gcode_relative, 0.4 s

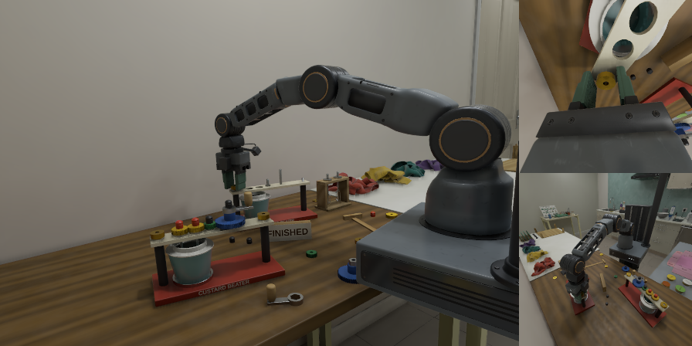R 681 50 134, 0 0 -100, -98 -18 0, 35. Base. Camera -107 691 365, 71 -68 -19, -70 -71 -6

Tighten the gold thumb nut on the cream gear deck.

G91 G1 X-0.9 Y0.3 Z-0.1 A0.0 B0.0 C44.8 S34.7
